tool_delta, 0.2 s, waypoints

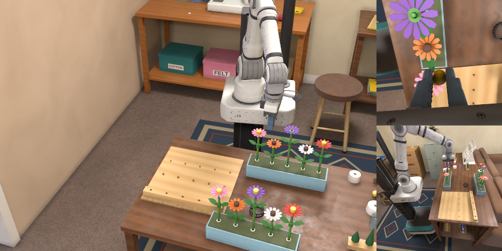R 286 1011 1404, 0 100 1, -33 0 -94, 17. Base. Camera 1279, -2 58 81, 100 3 0

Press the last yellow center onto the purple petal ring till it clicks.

R546486477500501500491 B500500500
